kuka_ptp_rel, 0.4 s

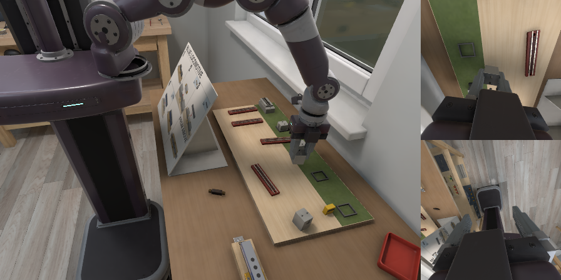R joints -23 2 7 116 0 55 23, 343 -67 384, 0 0 -100, 0 -100 0, 94. L joints 71 63 11 72 1 35 -85, 218 646 79, 0 -1 -100, -23 -97 1, 31. Torso joints 802. Base. Camera 687 267 576, -75 17 -64, 22 98 1

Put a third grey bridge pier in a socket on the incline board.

R: PTP_REL {A1 0.11, A2 -0.13, A3 0.02, A4 0.14, A5 0.03, A6 -0.07, A7 -0.13}
L: PTP_REL {A1 -2.28, A2 15.53, A3 -8.89, A4 -21.19, A5 -0.27, A6 14.16, A7 14.56}
L: GRIP(20.8)
